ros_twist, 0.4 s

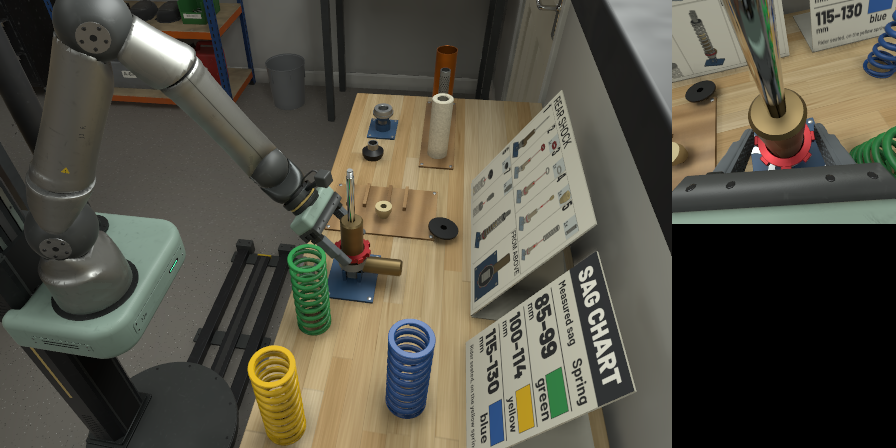R 530 148 94, 71 -12 -69, -18 -98 -1, 73. Camera 667 -542 800, -17 72 -68, 98 19 -4

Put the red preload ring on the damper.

twist: {linear: {x: 0.001, y: 0.001, z: 0.002}, angular: {x: 0.01, y: -0.01, z: 0.00}}
gripper: {position: 0.083}
